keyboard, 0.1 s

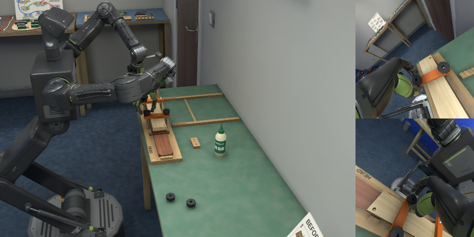R -142 804 1526, 0 100 0, -97 0 -25, 35, tips 15 22 124, 24 73 125, 6 72 125, -10 40 66, -21 39 60. L -202 805 1842, -1 100 -1, 27 -1 -96, 38, tips 15 -21 124, 23 -73 125, 6 -73 125, -10 -40 66, -21 -39 59. Base. Camera 916, 0 48 87, 100 0 0

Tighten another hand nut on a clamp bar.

R> f1 x7 index 0 -1 0 L> w1 x10
